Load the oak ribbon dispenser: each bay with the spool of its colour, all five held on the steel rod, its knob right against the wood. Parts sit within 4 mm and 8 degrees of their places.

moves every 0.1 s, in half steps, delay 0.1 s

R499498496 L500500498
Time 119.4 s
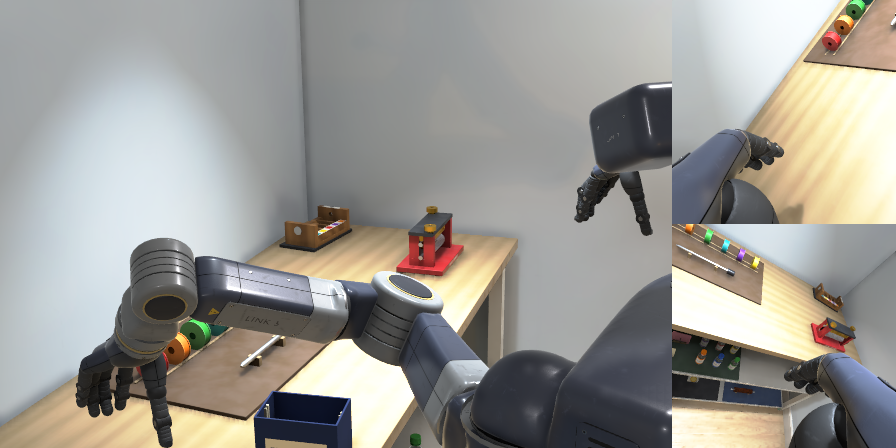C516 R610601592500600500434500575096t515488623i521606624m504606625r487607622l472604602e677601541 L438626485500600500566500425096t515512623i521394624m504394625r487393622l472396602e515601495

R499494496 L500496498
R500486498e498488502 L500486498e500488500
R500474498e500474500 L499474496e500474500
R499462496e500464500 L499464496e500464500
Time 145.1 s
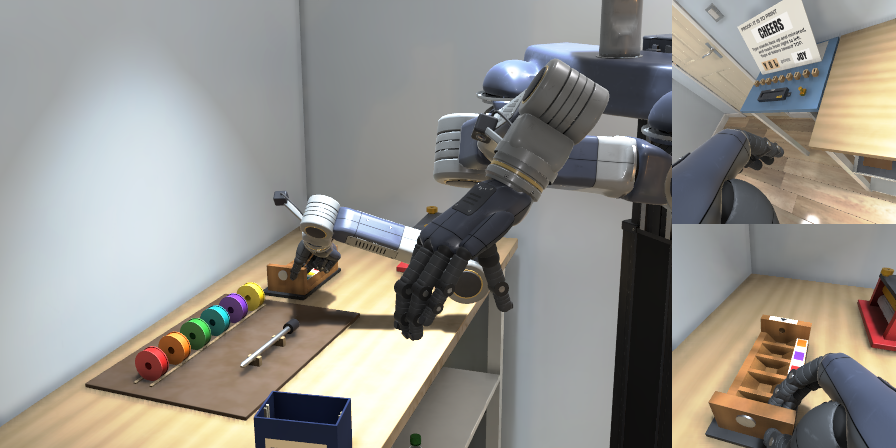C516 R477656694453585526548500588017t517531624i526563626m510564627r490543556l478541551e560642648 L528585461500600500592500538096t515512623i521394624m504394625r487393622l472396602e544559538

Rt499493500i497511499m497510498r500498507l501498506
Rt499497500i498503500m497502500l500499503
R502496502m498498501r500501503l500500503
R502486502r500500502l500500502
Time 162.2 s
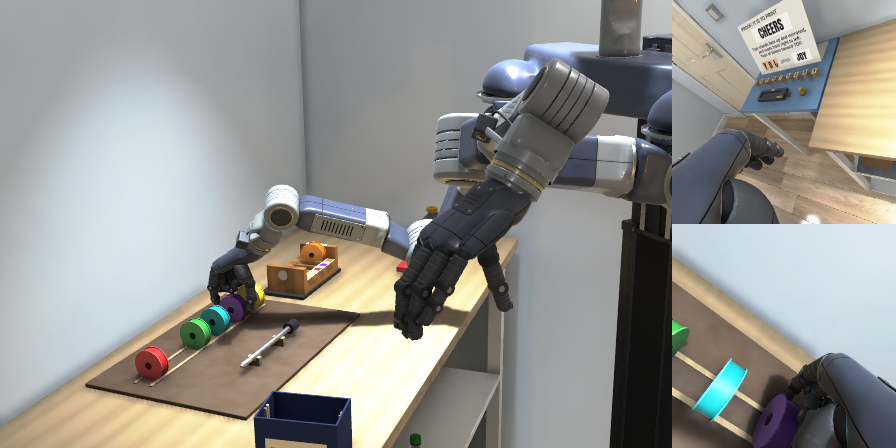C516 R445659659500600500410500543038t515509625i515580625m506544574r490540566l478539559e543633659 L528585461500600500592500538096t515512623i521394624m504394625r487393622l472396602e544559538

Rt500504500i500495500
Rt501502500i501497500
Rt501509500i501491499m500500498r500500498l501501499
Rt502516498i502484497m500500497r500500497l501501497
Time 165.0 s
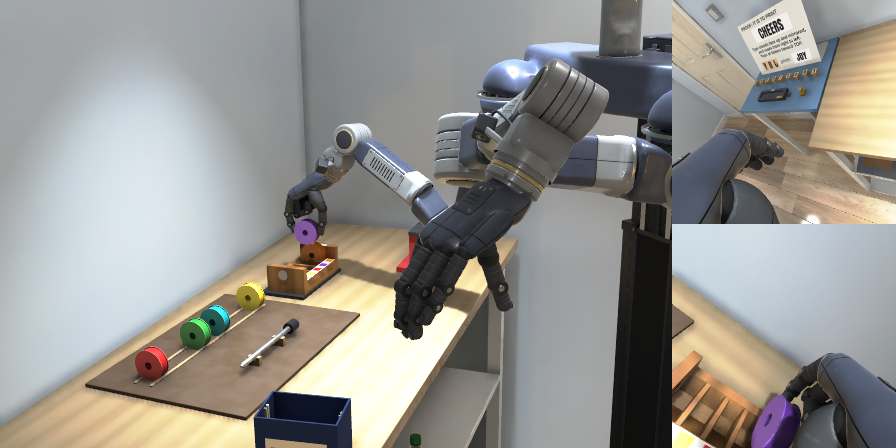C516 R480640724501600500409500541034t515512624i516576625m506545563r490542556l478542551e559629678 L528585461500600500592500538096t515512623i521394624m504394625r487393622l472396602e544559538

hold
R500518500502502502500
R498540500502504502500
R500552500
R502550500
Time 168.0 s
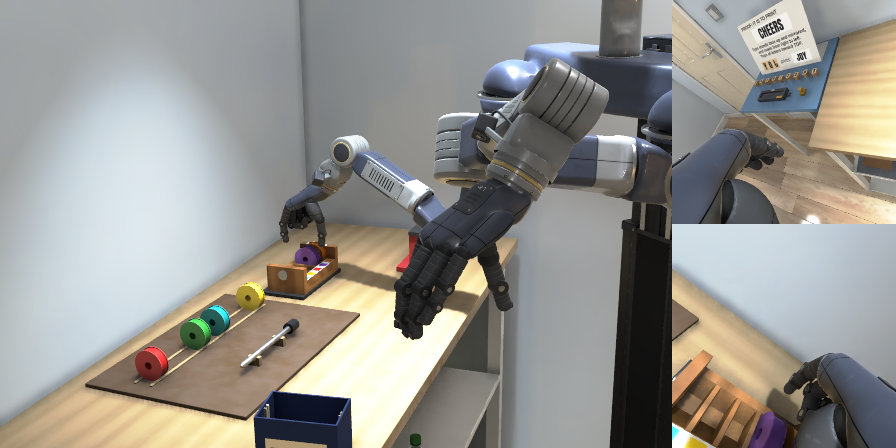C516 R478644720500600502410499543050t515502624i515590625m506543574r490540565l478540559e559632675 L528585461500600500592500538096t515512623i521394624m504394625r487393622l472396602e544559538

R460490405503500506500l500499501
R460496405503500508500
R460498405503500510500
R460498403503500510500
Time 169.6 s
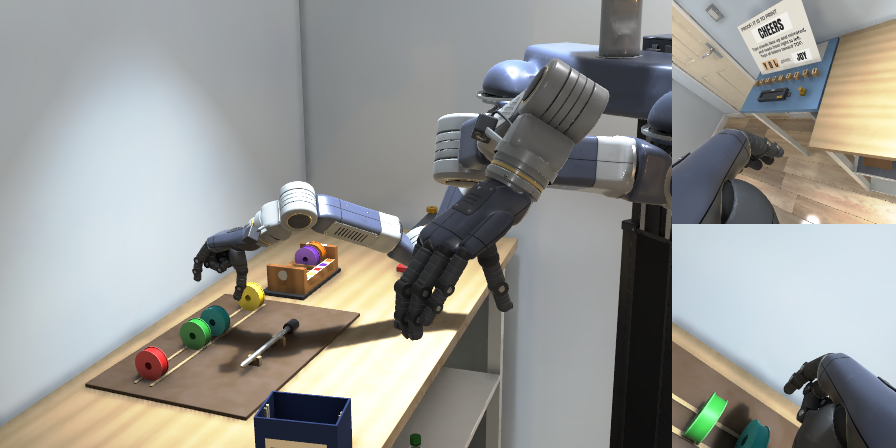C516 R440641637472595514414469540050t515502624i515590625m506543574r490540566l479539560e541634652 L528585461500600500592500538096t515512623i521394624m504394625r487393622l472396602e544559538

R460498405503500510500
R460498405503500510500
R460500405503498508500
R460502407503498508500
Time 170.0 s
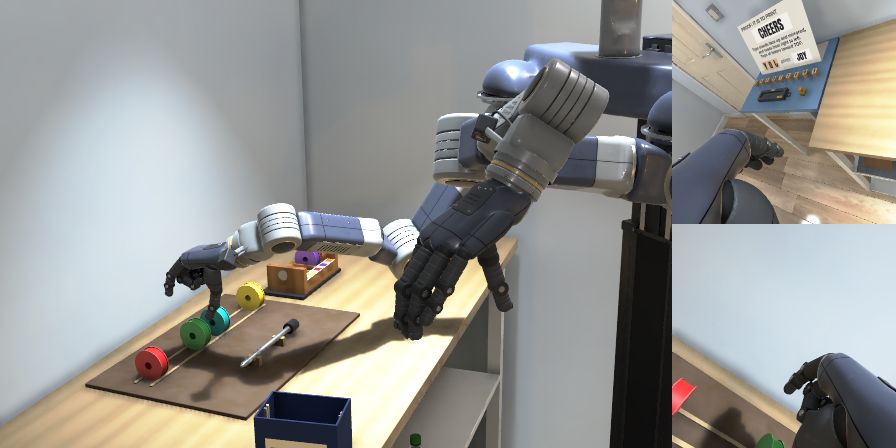C516 R430641615466592517416462539050t515502624i515590625m506543574r490540566l479539560e529627643 L528585461500600500592500538096t515512623i521394624m504394625r487393622l472396602e544559538

R464512418501500506500
R470526434501500504500
R484534460
R496534484
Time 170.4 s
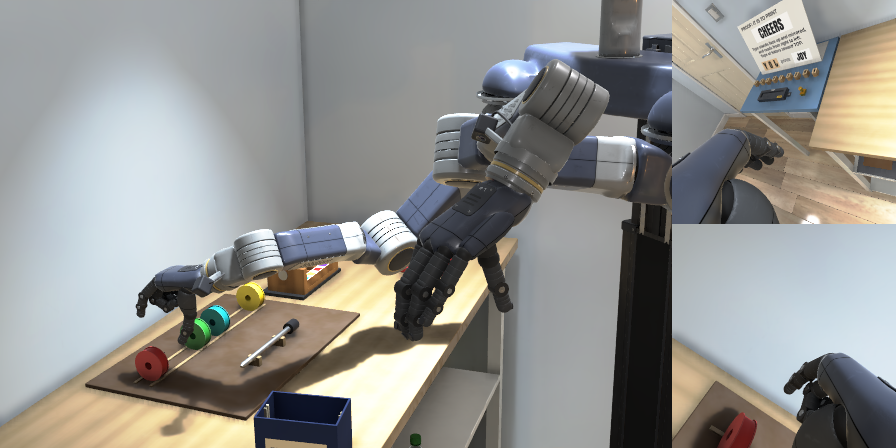C516 R421644597462591519418458538050t515502624i515590625m506543574r490540566l479539560e521619631 L528585461500600500592500538096t515512623i521394624m504394625r487393622l472396602e544559538

R502522498
hold
R502500502
hold
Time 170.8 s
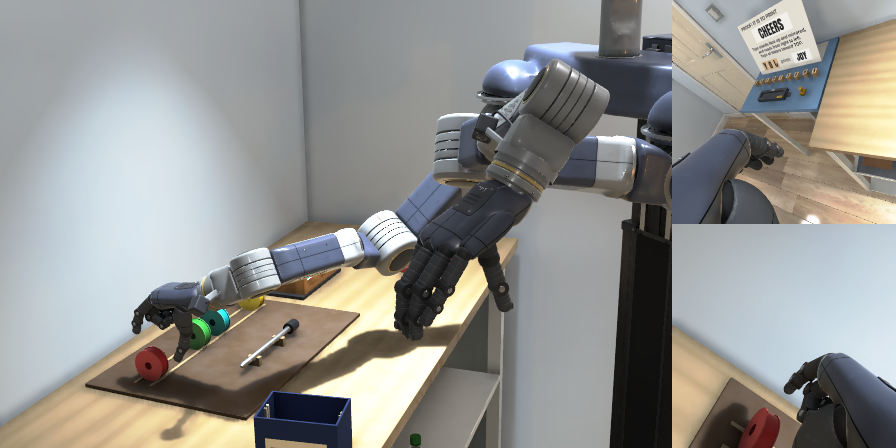C516 R421649594462590518418457538050t515502624i515590625m506543574r490540566l479539560e521619628 L528585461500600500592500538096t515512623i521394624m504394625r487393622l472396602e544559538

R501502504t500504500i500496500
R497514508t500505500i500495500
R494530511t500505500i500495500
R490536512t500505500i500495500
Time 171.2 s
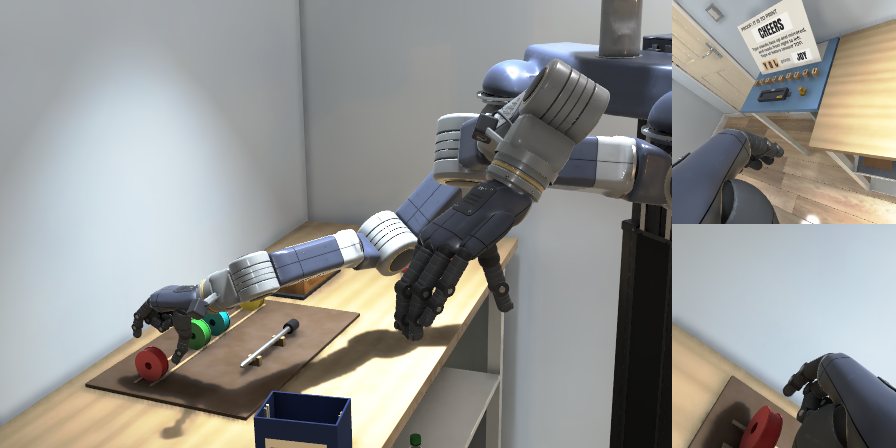C516 R420652595462591518418458538044t515506624i515587625m506543574r490540566l479539560e521619629 L528585461500600500592500538096t515512623i521394624m504394625r487393622l472396602e544559538

R489534510498498502500t500504500i500495500
R491524507t500504500i500495500
R495516507500500500500t500504500i500495500
Rt500504500i500495500
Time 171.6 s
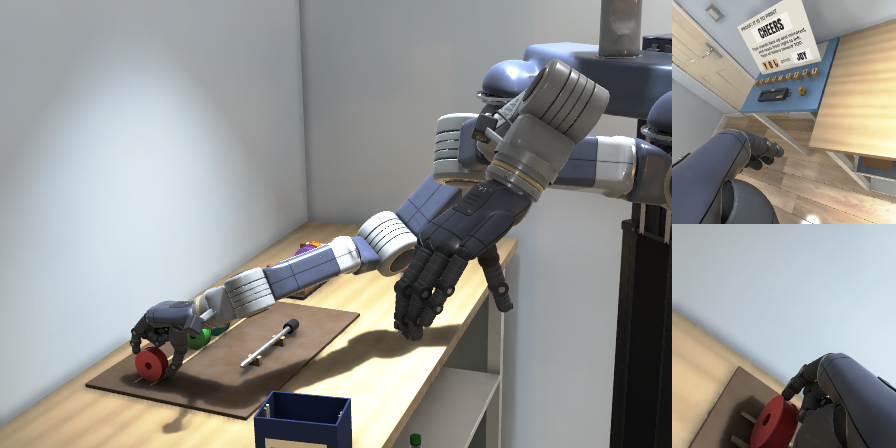C516 R417659597461590518418457538037t515510624i515581625m506543574r490540566l479539560e522619628 L528585461500600500592500538096t515512623i521394624m504394625r487393622l472396602e544559538

R502500500i500495500
Ri500497500
Rt501509499i501490499m500500497r500501498l500501498
Rt501516498i501484497r500500497l501500497
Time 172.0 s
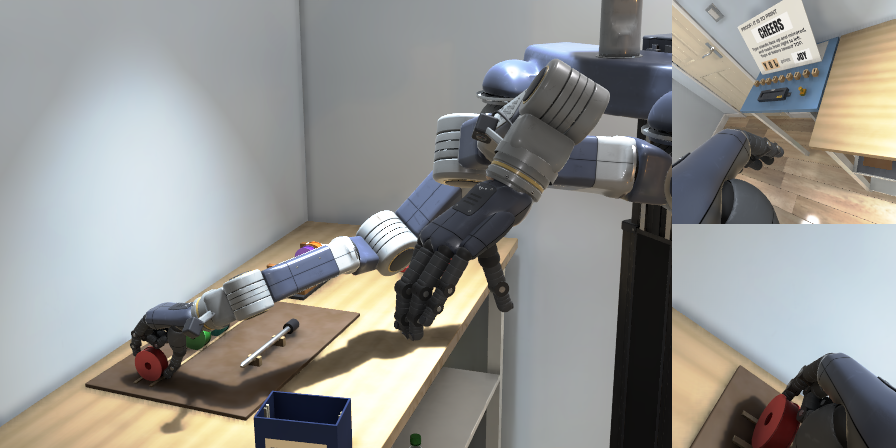C516 R417659597461590518418457538035t515512624i515579625m506543574r490540566l479539560e521619628 L528585461500600500592500538096t515512623i521394624m504394625r487393622l472396602e544559538

R502496502t501517498i501483497m500500497l501501497
R502480502t501519498i502481497m500500497r500500497l501501497
R504460501m500500497r500500497e491492509
R504440501m500500497l500500498
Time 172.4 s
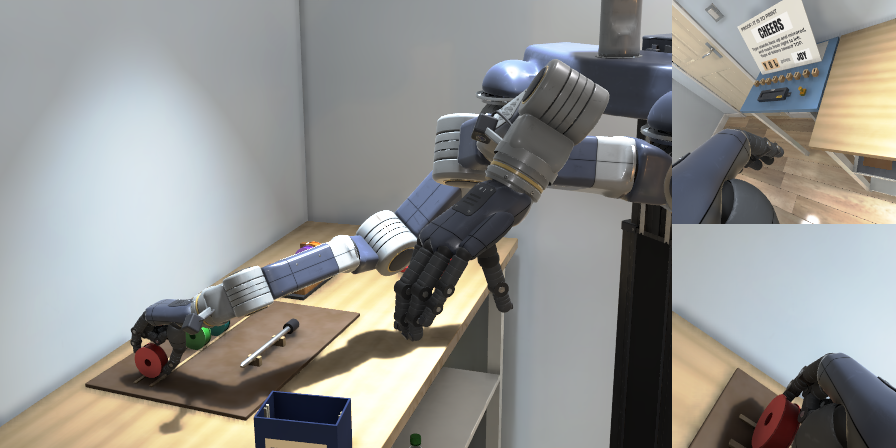C516 R417657597461590518418457538033t515513624i515577625m506543570r490540562l479540556e521619628 L528585461500600500592500538096t515512623i521394624m504394625r487393622l472396602e544559538

R505426507t501519497m500500497r500500497l500500498
R516422528
R528432553500500498500m500500497r500501497l500501498
R537458571499500496500
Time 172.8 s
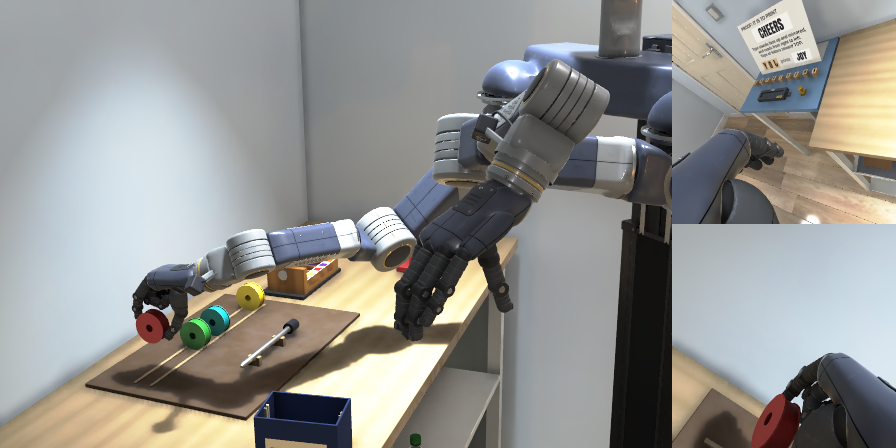C516 R419641601461590518418457538032t515513624i515577625m506543567r490540559l479540554e520619633 L528585461500600500592500538096t515512623i521394624m504394625r487393622l472396602e544559538

R545484584497500494500m500500497l500501498
R547496590497500492500m500501498r500501499
R547500590497500490500e542528551
R545500590497500490500
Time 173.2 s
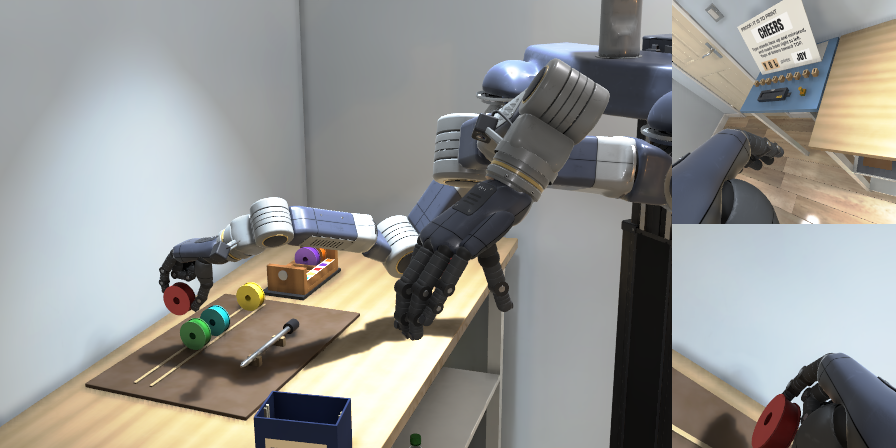C516 R429637620466593516416462538033t515513624i515577625m506544564r490541557l478541552e528626644 L528585461500600500592500538096t515512623i521394624m504394625r487393622l472396602e544559538

R545498590497500490500m500501499r499501499
R548498592494500489500
R548498592494500489500
R547498590494500489500
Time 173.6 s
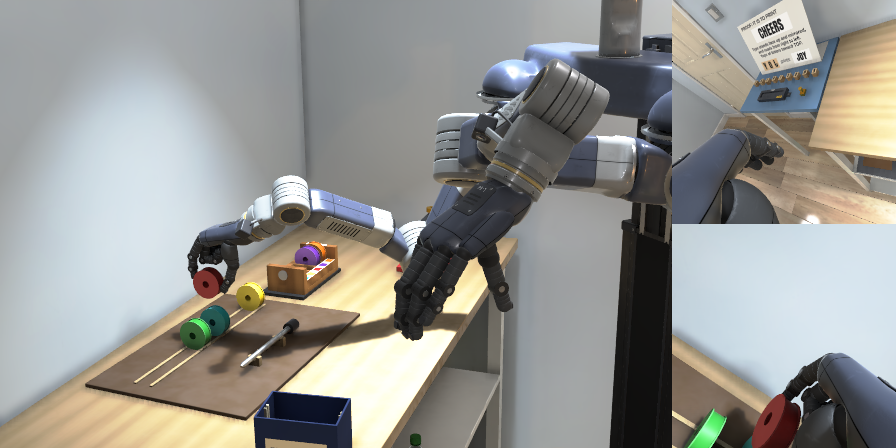C516 R439638641473596512413470539033t515513624i515577625m506545563r490542556l478542551e538632653 L528585461500600500592500538096t515512623i521394624m504394625r487393622l472396602e544559538

R547498590494500487500
R546498592496500486500e527504530
R545498590496500488500e525502531
R547498590494500489500
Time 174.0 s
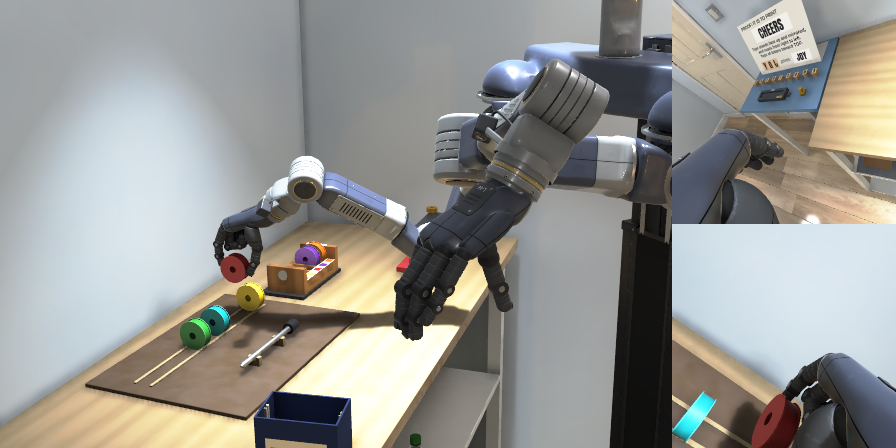C516 R449638661482598508411480540033t515513624i515577625m506545562r490542556l478542551e546634659 L528585461500600500592500538096t515512623i521394624m504394625r487393622l472396602e544559538

R547498590494500489500
R547498590494500489500
R548498592496502488500
R548498592496502488500
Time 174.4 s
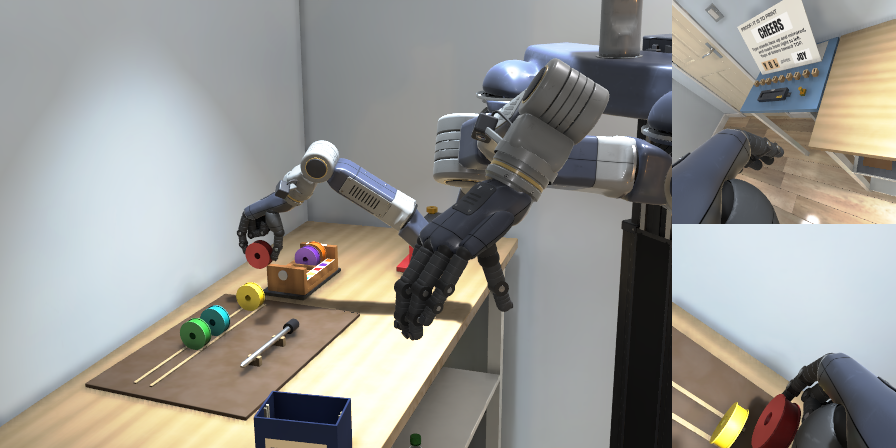C516 R459638681490599504409490541033t515513624i515577625m506545562r490542556l478542551e551635665 L528585461500600500592500538096t515512623i521394624m504394625r487393622l472396602e544559538

R547496590497500490500
R547496590497500492500
R547498588497500492500e515486534
R544500582497500494500
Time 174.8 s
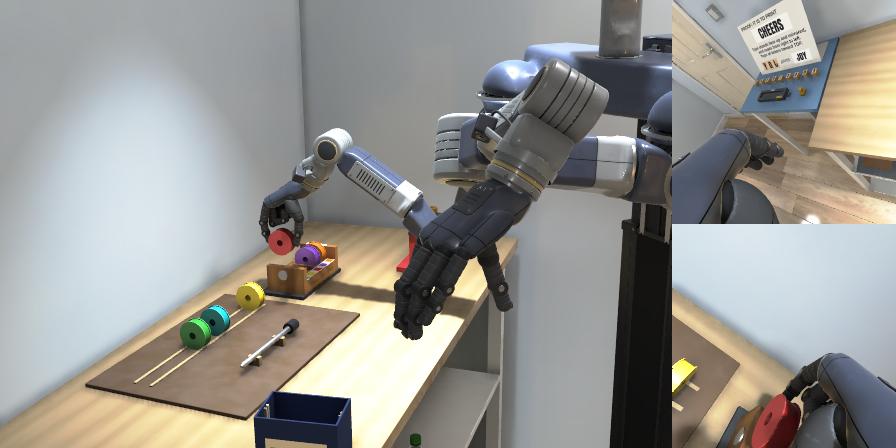C516 R469638702497600501409497541033t515513624i515577625m506545562r490542556l478542551e554633670 L528585461500600500592500538096t515512623i521394624m504394625r487393622l472396602e544559538

R541502571
R530508550500500498500
R519512532
R510508515
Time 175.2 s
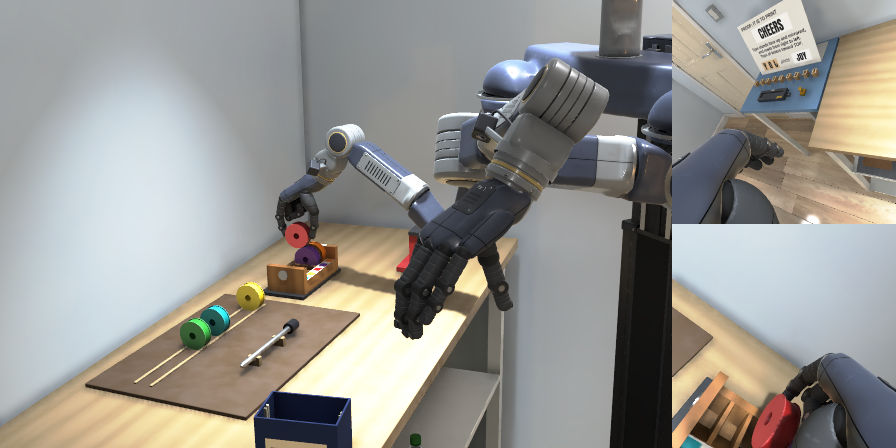C516 R477639716500600500409500541033t515513624i515577625m506545562r490542556l478542551e557631676 L528585461500600500592500538096t515512623i521394624m504394625r487393622l472396602e544559538

hold
hold
hold
R502518502498500502500
R501540506
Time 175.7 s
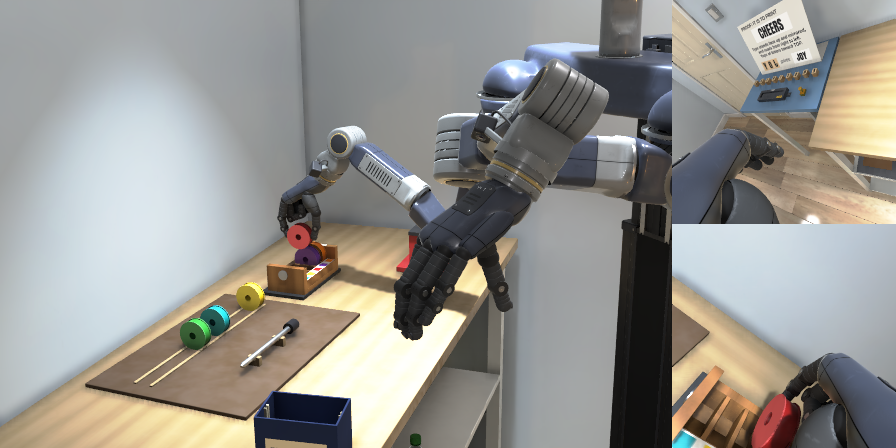C516 R477640717500600500409500541033t515513624i515577625m506545562r490542556l478542551e557631676 L528585461500600500592500538096t515512623i521394624m504394625r487393622l472396602e544559538

R503550504
R502548500
R502542500
R502532498
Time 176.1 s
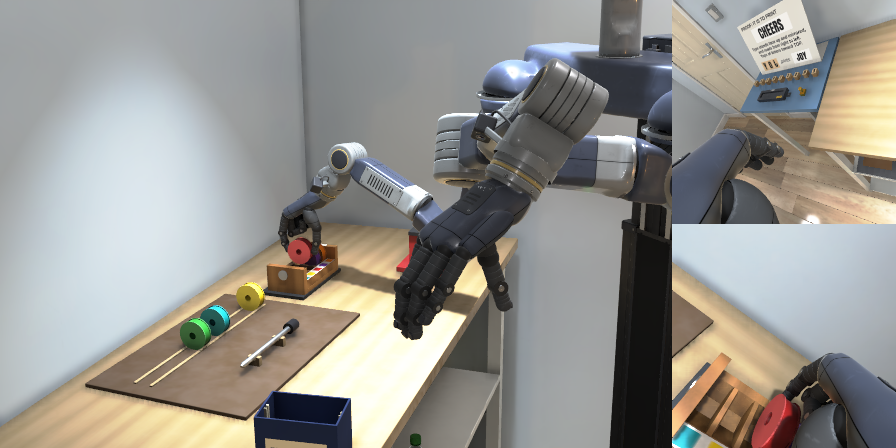C516 R477650718499600499409500541033t515513624i515577625m506545562r490542556l478542551e560634672 L528585461500600500592500538096t515512623i521394624m504394625r487393622l472396602e544559538

R504520497
R502512500
R502504500
hold
